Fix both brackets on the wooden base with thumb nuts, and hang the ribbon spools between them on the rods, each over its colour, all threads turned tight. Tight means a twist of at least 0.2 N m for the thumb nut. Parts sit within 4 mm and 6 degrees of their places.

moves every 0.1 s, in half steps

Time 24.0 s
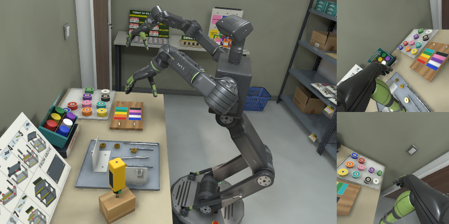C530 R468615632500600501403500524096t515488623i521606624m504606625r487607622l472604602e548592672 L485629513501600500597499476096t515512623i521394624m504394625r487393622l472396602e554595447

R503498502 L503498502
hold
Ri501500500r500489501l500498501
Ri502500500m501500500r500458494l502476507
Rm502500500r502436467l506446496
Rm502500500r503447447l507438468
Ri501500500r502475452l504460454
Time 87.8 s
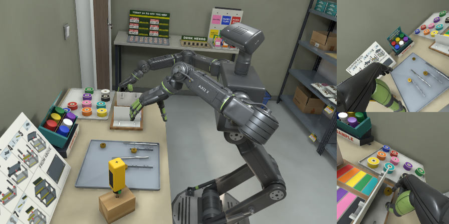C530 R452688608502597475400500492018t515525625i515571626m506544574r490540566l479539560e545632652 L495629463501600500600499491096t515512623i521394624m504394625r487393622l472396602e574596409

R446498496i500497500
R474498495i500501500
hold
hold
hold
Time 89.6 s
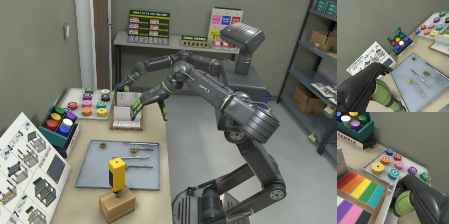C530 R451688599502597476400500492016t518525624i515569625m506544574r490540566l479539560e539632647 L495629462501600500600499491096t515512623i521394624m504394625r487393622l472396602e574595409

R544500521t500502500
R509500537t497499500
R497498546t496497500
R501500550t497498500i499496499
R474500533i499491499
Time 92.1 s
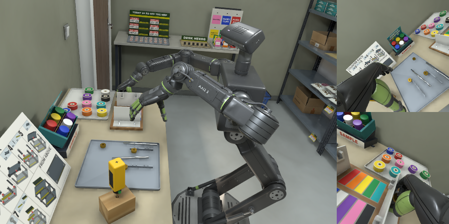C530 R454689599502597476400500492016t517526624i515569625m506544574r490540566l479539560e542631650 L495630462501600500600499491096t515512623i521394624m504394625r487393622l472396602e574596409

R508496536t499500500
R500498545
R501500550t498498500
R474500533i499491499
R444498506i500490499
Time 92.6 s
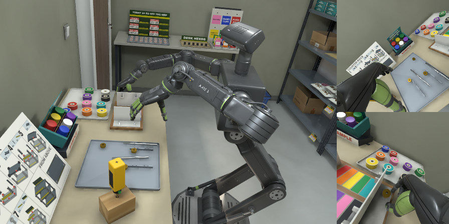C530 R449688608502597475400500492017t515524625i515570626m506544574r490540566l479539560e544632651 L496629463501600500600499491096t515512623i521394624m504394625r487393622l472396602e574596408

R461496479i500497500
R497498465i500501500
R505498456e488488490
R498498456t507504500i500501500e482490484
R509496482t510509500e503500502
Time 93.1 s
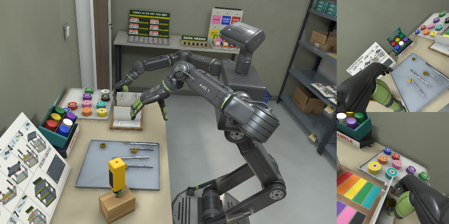C530 R447689601502597475400500492026t512516625i515569626m506544574r490540566l479539560e538631646 L496629463501600500600499491096t515512623i521394624m504394625r487393622l472396602e574595409

R525498514t510513499e525502524
R523498524t505510498
R513496513t502506498
Rt500504499
Rt498502500
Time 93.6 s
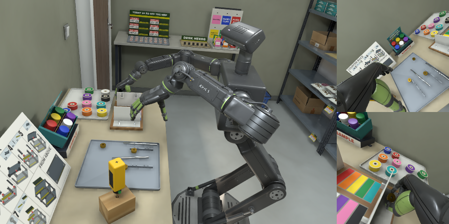C530 R450688603502597475400500492014t519528624i515569626m506544574r490540566l479539560e542631649 L496629463501600500600499491096t515512623i521394624m504394625r487393622l472396602e574596408

Rt497501500
Rt496500500
Rt496500500
Rt496499500
hold
Rt498499500
Rt499499500
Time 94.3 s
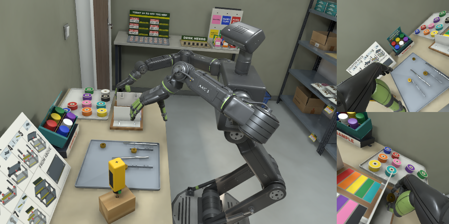C530 R450688603502597475400500492016t514526624i515569626m506544574r490540566l479539560e542631649 L495629463501600500600499491096t515512623i521394624m504394625r487393622l472396602e574595408

R503500502t500498501
hold
Rt501499500
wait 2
R501498498500488500500t500498500i500502500
R501496498500480500500
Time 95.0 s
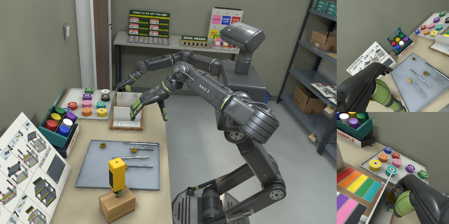C530 R450689604503597476401500489017t515524624i515569626m506544574r490540566l479539560e542631649 L495629463501600500600499491096t515512623i521394624m504394625r487393622l472396602e574596408

R500496500499484502500
R502498501
hold
hold
R503498502501502498500t501505500i500494500
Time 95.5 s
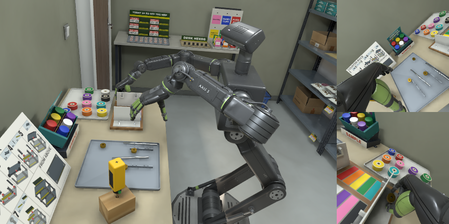C530 R450688604504597475402499482020t514523624i515571626m506544574r490540566l479539560e541632649 L495629463501600500600499491096t515512623i521394624m504394625r487393622l472396602e574596408

R504500505
Rt500505500i500494500
Rt500504500i500498500
Rt500504500
Rt501504499i501493498
Rt502516495i503480494m500500498r500500497l500500498
Rt503527490i505470488m500500497
Rt503530487i506467485m500500497r500500497l501500497
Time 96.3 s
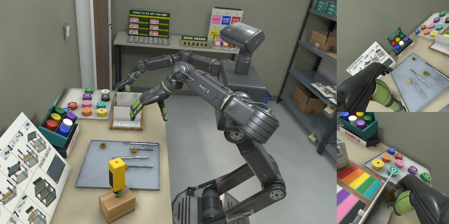C530 R450689604504597476401500483010t516530624i515565625m507544572r490540564l479539558e541632649 L495629463501600500600499491096t515512623i521394624m504394625r487393622l472396602e574596408

Rm500500497r500500497
R503498499500502500500i506468486m500500497r500500497l501501497
R503498499500514500500t502530488m500500497r500500497
R504498500500526500500m500500497r500500497l500500498
R504498500500532500500m500500497r500500497l500500498
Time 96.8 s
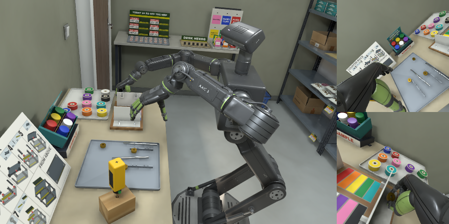C530 R450689604501597475400500496009t513530624i516565625m507544567r490540560l479540554e542631650 L495629463501600500600499491096t515512623i521394624m504394625r487393622l472396602e574596408

R504498500501534498500
R503498502501534498500t506530488m500500497r500501498l500501498
R503500502500532500500e493488496
R503500502500532500500
R503498502500534500500t509530488m500501498r499501499l500501499
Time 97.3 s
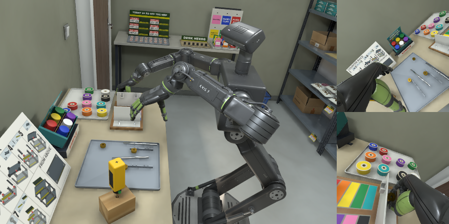C530 R450689603494597476403500526009t511530623i516564625m507544564r490541557l479541552e541629649 L496629463501600500600499491096t515512623i521394624m504394625r487393622l472396602e574596408

R503500502500534500500
R503498502500532500500
R503498502500520500500t510530488r500501499
hold
R502498501500502500500
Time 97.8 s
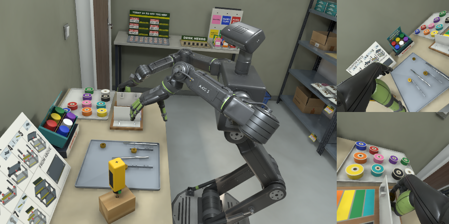C530 R450689603490597478410500543010t512530624i516564625m507545563r490542556l478542551e540629648 L495630463501600500600499491096t515512623i521394624m504394625r487393622l472396602e574595408

hold
hold
R502498501500510500500
R502498501500516500500
R502498501500512500500t511531487r500501499l500500499
hold
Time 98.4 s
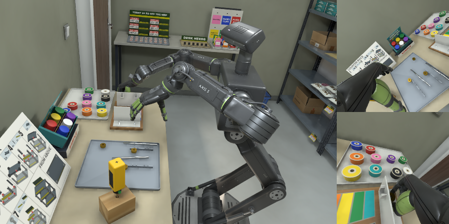C530 R450689603488597478413500549010t512530624i516564625m507545563r490543556l478542551e539629647 L495629463501600500600499491096t515512623i521394624m504394625r487393622l472396602e574595408

hold
Rt508524492i503476491
Rt503508498i501491498
Rt500499500i500501500
Rt500497500i500503500
Rt500495500i500505500
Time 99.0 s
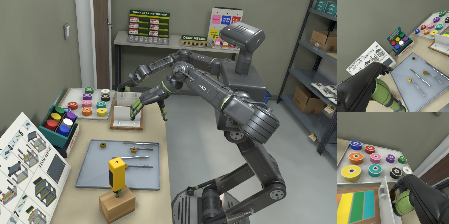C530 R450689604488597478413500550013t512527624i516566626m507545563r490543555l478542551e539629647 L495629463501600500600499491096t515512623i521394624m504394625r487393622l472396602e574595408

Rt502493500i499507500m500499505r500499502l500499503
Rt503494500i499504500m500499506r500498506
Rt502497500m500500506r500498505l501498506
R503498499t501500500m500500506r500498507l501499503
Rm499500506
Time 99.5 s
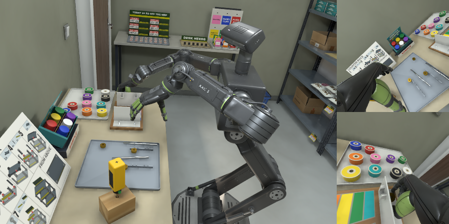C530 R450689603488597478413500550022t514521624i515572626m507544569r490541561l478540556e539629647 L495629463501600500600499491096t515512623i521394624m504394625r487393622l472396602e574595408

Rr500499504l500500502
hold
Rm500500501r500500502
R502498504500488500500l500500502
R502498504499474502500
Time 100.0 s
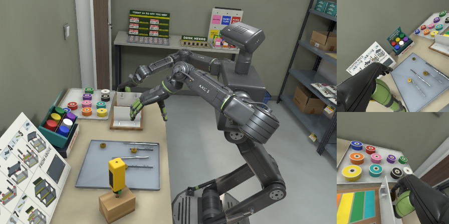C530 R450689603489597478412500547021t515522624i516572626m506544574r490540566l478540558e539629647 L495629463501600500600499491096t515512623i521394624m504394625r487393622l472396602e574596408

R501498506499468502500
R501498503500468500500
R501498503500468500500
R502496501500468500500
R502496501500468500500e503496502
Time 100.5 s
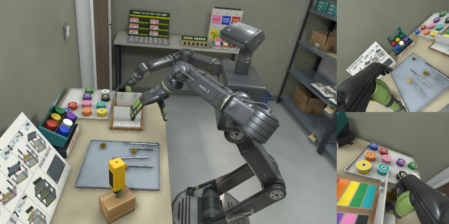C530 R450689604496597476402501519021t515522624i516572626m506543574r490540566l478540559e542630650 L495629463501600500600499491096t515512623i521394624m504394625r487393622l472396602e574596408

R500498500499468502500
R500498500499468502500
R500500500500470500500
R500494500499482502500
hold
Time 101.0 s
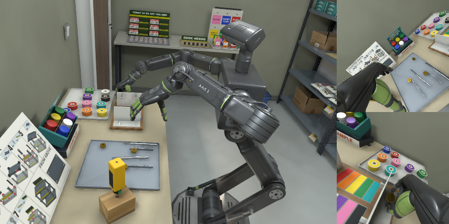C530 R450689604502597475400500493021t515522624i516572626m506543574r490540566l478540559e542630650 L495630463501600500600499491096t515512623i521394624m504394625r487393622l472396602e574595408

hold
hold
hold
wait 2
R501500498500490500500t500501501
R499500497500480500500
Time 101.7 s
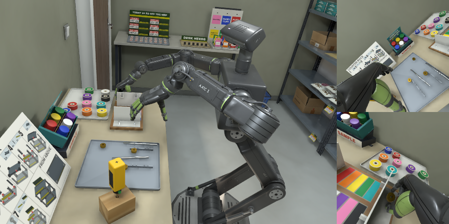C530 R450689604503597475401500488021t515522624i516572626m506543574r490540566l478540559e542631649 L495629463501600500600499491096t515512623i521394624m504394625r487393622l472396602e574595408

R501498498500476500500t500501500
R502496501500478500500
R502496501500486500500
hold
hold
Rt500504500i499494500
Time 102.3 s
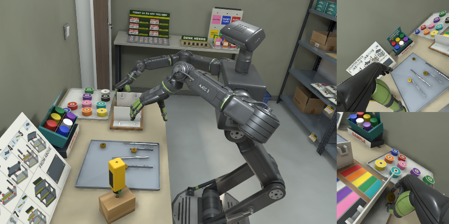C530 R450689604506597476403500475020t515523624i516572626m506543574r490540566l478540559e540633648 L495629463501600500600499491096t515512623i521394624m504394625r487393622l472396602e574595408

hold
Rt500504500i499494499
Rt500504500i500493499
Rt500504500i500498499
Rt500499500i500499500
Rt501511497i502488497m500500499r500500498
Rt502522492i504476491m500500497r500500497l501500498
Rt504531488i506468486
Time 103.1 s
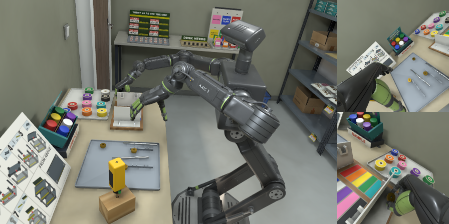C530 R450689604506597476403500475010t515529624i515565625m506544572r490540564l479540558e540633648 L495629463501600500600499491096t515512623i521394624m504394625r487393622l472396602e574595408

Rm500500497r500500497l501501497
R502496501499504502500t503530488m500500497r500500497
R503496499502514501500m500500497r500500497l501500498
R503496499502526501500m500500497r500500497l500500498
R504498500499532502500
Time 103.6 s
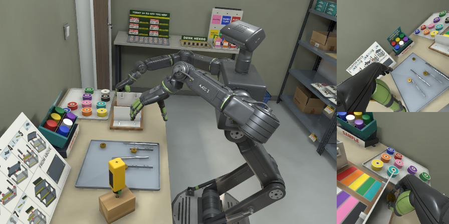C530 R450689603502597476401500488010t513530624i515564625m506544568r490540560l479540555e541631649 L495629463501600500600499491096t515512623i521394624m504394625r487393622l472396602e574595408

R504498500500532500500m500500497r500500497l500500498
R502498501501532498500
R502498501500530500500t508529488m500500497r500501498l500501498e498490499
R503498502500520500500
Rt511529488m500501498l500501498
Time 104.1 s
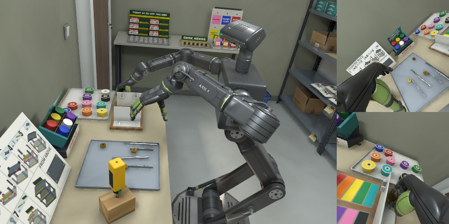C530 R450689603497597476401500511009t509530623i516564625m506544564r491541557l478541552e542629649 L495629463501600500600499491096t515512623i521394624m504394625r487393622l472396602e574595408

Rm500501498r499501499
hold
R501498503499502502500t513529489r499501499
R501498503499512502500
R502498501500520500500
R502498501500524500500t512530488r500502499
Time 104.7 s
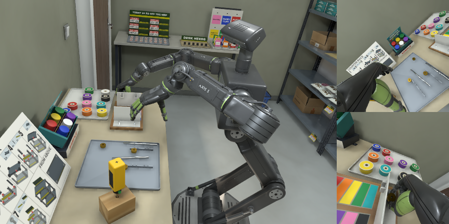C530 R450689603495597476402500518010t511530623i516564625m506545563r490542556l478541551e541629649 L496629463501600500600499491096t515512623i521394624m504394625r487393622l472396602e574595408

R503498499502524501500
R503498499502516501500
Rt513530487
R502498501
hold
Rt511523492i503477491 L502496501
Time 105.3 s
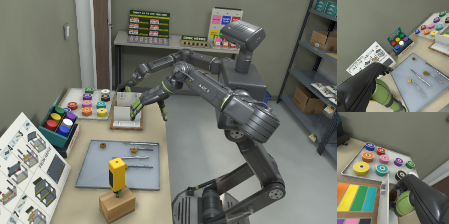C530 R450689603492597477404499529010t511530623i516564625m506545563r490543556l478541551e541629649 L495629463501600500600499491096t515512623i521394624m504394625r487393622l472396602e574595408

Rt504508498i501492498 L490486501
R501498498t500499500i500501500 L476480501
Rt500497500i500503500 L460494500
R503496499t501495500i500505500 L448510500
R502476504t503488501i499512500m500499505r500498504l500500503 L449516498501498503500
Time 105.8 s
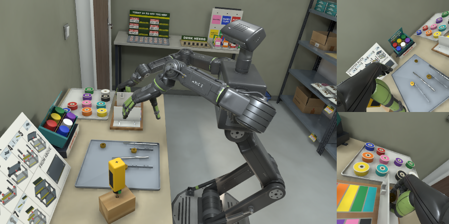C530 R450689603492597477404499529015t510526623i516567625m506545563r490543556l478541551e541629649 L487629463501600500600499491096t515512623i521394624m504394625r487393622l472396602e570588412

R501452510t504490501m500499506l500499503 L461512498
R502422508500498500500t503494501i499506500m500500506r500498507l501498506e505462508 L481504500
R503402502500496500500t502499500m500500506r500500504l500499503e504456505
R508392488500494500500i500499500m500500506r500500502e502458501
R510398470498494499500i500499500r500500502l500500502e494458491 Le497502501
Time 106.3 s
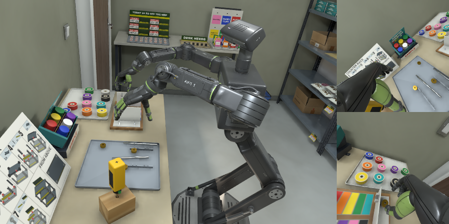C530 R450668603492597477404499527027t514518624i515576625m506544572r490541562l478540556e542620650 L481630462500600500600500492096t515512623i521394624m504394625r487393622l472396602e567586413

R517430440498494499500t501500500r500500502e483466482
R525460414501494498500
R529476397502494501500r500500502l501500502
R530494395500496500500
R532500395500496500500e465490458
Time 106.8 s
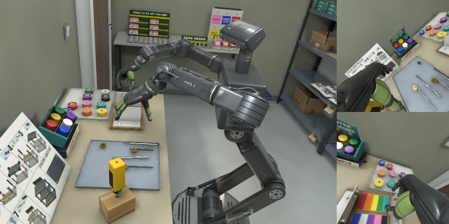C530 R456657580494597476403499522027t515518624i515576625m506544574r490541565l479539559e536615643 L481631462500600500600500492096t515512623i521394624m504394625r487393622l472396602e567586413

R532500395500494500500r500499501e464488453
R531498396500494500500e463490447
R531498396e461490439
R531498396500496500500
R531498396500494500500
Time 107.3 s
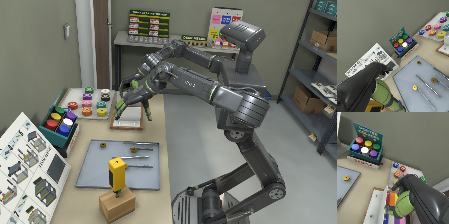C530 R464657551495597476402499518027t515518624i515576625m506544574r490540566l479540559e525612628 L481630462500600500600500492096t515512623i521394624m504394625r487393622l472396602e567587413

R531498396498494499500
R531498396498494499500e470494421
R531498396500496500500e474490414
R530498398500496500500e478494409
R531500396500494500500e483496408
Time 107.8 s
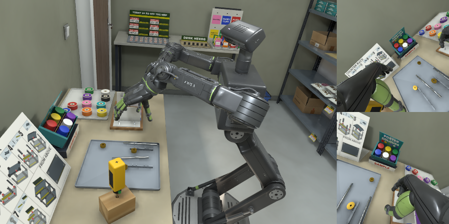C530 R472657522497597476401500513027t515518624i515576625m506544574r490540566l479540559e518610606 L481631462500600500600500492096t515512623i521394624m504394625r487393622l472396602e567587414

R530502398499494502500e489498407
R530518403499494502500
R527538410500494500500
R523566431500494500500e496560436
R515584455499494502500e496588459
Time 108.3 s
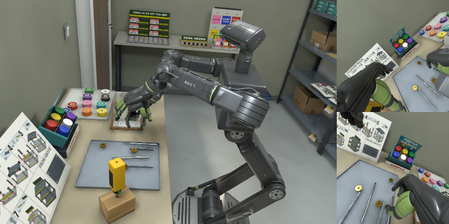C530 R479666497498597476400500508027t515518624i515576625m506544574r490540566l479540559e516616583 L481631462500600500600500492096t515512623i521394624m504394625r487393622l472396602e567586414

R509588479497496501500e500588481
R504578493497496501500e504578491
R502558501e506566502
R503538502500498500500e506542499
R502520504
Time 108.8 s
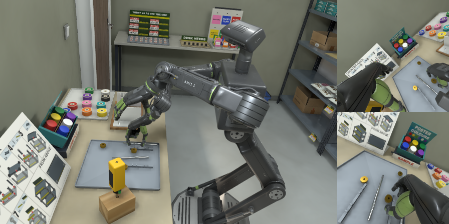C530 R480685494499597475400500504027t515518624i515576625m506544574r490540566l479540559e517635581 L481631462500600500600500492096t515512623i521394624m504394625r487393622l472396602e567586414

hold
hold
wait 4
L505496503
L504494505
hold
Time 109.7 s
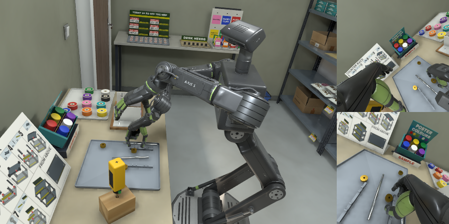C530 R480686494499597476400500504027t515518624i515576625m506544574r490540566l479540559e517636581 L481630462500600500600500492096t515512623i521394624m504394625r487393622l472396602e567586414

hold
hold
R497514501499500502500
R490528501
R492532502
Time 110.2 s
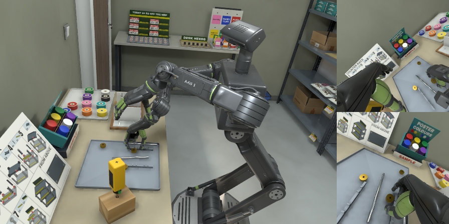C530 R478690494499597475400500504027t515518624i515576625m506544574r490540566l479540559e517637581 L481630462500600500600500492096t515512623i521394624m504394625r487393622l472396602e567586414

R498524503e506524499
R503514502e505522496 L503498502
hold
R502498501
hold
Rt500504500i500495500
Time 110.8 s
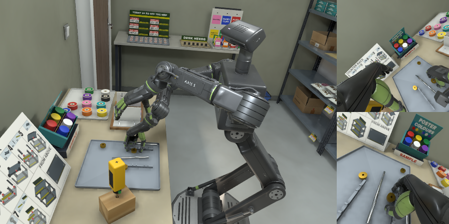C530 R478693494499597475400500504027t515518624i515576625m506544574r490540566l479540559e518641581 L481630462500600500600500492096t515512623i521394624m504394625r487393622l472396602e567586414

hold
Rt500504500i500495500
Rt500504500i500495500
Ri500495500
Rt500503500i500495500
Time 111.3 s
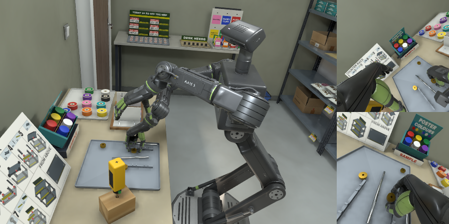C530 R478693494499597475400500504017t515524624i515568626m506544574r490540566l479540559e518641581 L481630462500600500600500492096t515512623i521394624m504394625r487393622l472396602e567586414

Rt500504500i500495500
Ri500495500
Rt500504500i500494500
Rt500502500i500497499
Rt500507498i501492497m500500498r500500498l500500499
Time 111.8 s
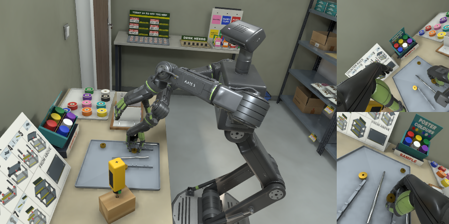C530 R478693494499597475400500504014t515525625i515564626m506544574r490540566l479540559e518641581 L481630462500600500600500492096t515512623i521394624m504394625r487393622l472396602e567586414

Rt501513497i502488496m500500497r500500497l500500497
R502494501t501515496i502487496
R502474501i502487496m500500497r500500497
R502448501500498500500m500500497r500500497l501501498
R502420504t502514496m500500497l501501498
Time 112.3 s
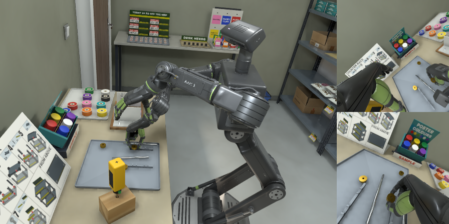C530 R478686494499597475400500504012t515527624i515563625m507544569r490540562l479540556e517639581 L481630462500600500600500492096t515512623i521394624m504394625r487393622l472396602e567586414

R502400504500498500500m500500497r500500497l501501498e492448502
R502390508500498500500m500500497l500500498e491424506
R501390520500498500500i502486496m500500497r500501497l500500498e492414516
R498402544500498500500e497442538
R495420571500496500500m500500497r500501498l500501498
